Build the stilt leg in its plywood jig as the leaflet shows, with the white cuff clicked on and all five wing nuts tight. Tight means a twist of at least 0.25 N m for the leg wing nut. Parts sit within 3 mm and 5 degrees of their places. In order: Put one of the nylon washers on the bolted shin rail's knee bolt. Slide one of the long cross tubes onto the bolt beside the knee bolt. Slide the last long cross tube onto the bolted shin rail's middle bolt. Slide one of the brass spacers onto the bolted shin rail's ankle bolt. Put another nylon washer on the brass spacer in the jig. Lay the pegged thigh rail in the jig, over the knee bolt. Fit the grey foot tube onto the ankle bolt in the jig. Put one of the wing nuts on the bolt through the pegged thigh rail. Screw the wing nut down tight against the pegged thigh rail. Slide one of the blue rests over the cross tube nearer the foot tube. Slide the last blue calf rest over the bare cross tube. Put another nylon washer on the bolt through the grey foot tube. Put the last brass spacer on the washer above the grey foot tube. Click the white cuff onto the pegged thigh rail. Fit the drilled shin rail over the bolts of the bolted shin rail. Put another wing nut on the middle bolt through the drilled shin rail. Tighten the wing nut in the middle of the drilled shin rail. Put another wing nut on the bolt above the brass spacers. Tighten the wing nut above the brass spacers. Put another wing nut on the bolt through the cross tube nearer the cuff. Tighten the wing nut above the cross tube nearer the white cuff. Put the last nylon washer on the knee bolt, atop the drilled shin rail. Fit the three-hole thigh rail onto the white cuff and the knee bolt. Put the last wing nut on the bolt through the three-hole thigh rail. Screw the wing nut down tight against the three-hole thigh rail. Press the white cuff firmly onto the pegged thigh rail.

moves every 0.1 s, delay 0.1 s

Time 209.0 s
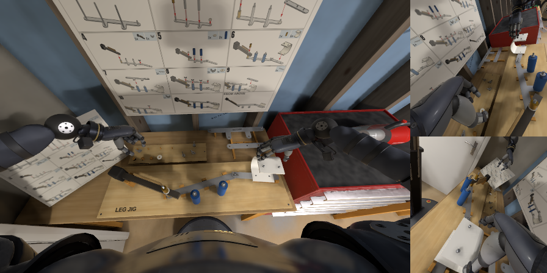C554 R575640320496600494400497505096t515488623i521603625m504607625r487607621l472605602e632573256 L431619321521597485432503426022t515479625i515427626m506457574r490460566l478461559e361558246

hold
hold
hold
hold
Rl500501500
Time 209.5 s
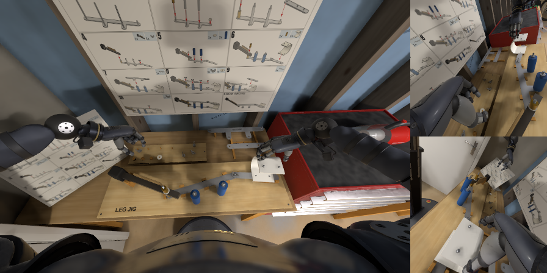C554 R575640320496600494400497505096t515487623i521603625m504606625r487607622l472604603e632573256 L431619321521597485432503426022t515479625i515427626m506457574r490460566l478461559e361558246

hold
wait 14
R497501510500504500500t500505501i501500500m500498500r500498500l500498501
R494502521500509500500t500515501i500491500m500489500r500490500l500492504
R491507531500514500500t500516501i500490500m500487500r500488500l500490505
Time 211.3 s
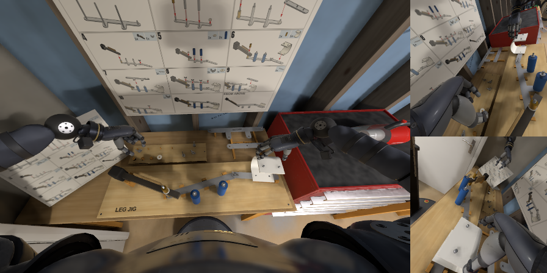C554 R574641323496600494401497509096t515491624i521601626m504605625r487605622l473600604e632574257 L431619321521597485432503426022t515479625i515427626m506457574r490460566l478461559e361558246

R488512537500518500500t500513500i500491499m500488500r500488500l500489504
R487515540500521500500t500513500i500490499m500488500r500488500l500489502
R487515543500524500500t500513500i500488500m500488500r500488500l500488501e486516519
R486517544500527500500t500506500i500488500m500488500r500488500l500496500
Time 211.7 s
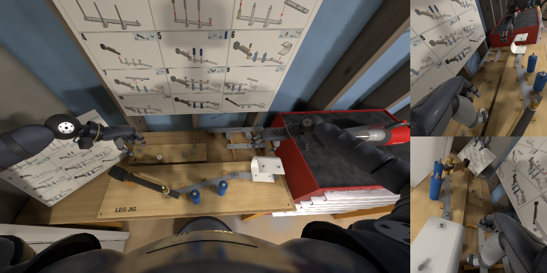C554 R569646339494600494407497537062t515510624i521587625m504588625r488588622l473585610e627582264 L431619321521597485432503426022t515479625i515427626m506457574r490460566l478461559e361558246

R485518546501529500500t500504500i500495500m500495500r500495500l500497500
R485520548501531500500t500502500i500496500m500495500r500495500
R485520549501532500500t500506500i500497500m500499500
R484519548500532500500t500501500i500498500m500498500
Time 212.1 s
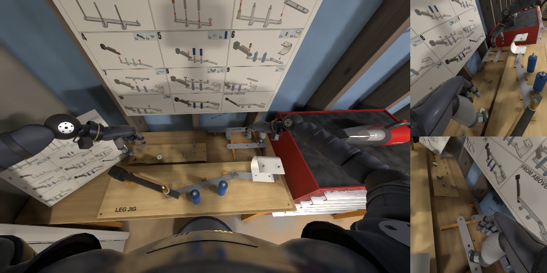C554 R563654360492600496432497573047t515516624i521578625m504578625r488579622l473580609e618590273 L431619321521597485432503426022t515479625i515427626m506457574r490460566l478461559e361558246

R485519546500530500500t500508499i500495500m500497500
R486518544501528500500t500499500i500501500m500499500
R487518541501525500500t500498500
R488517540501522499500
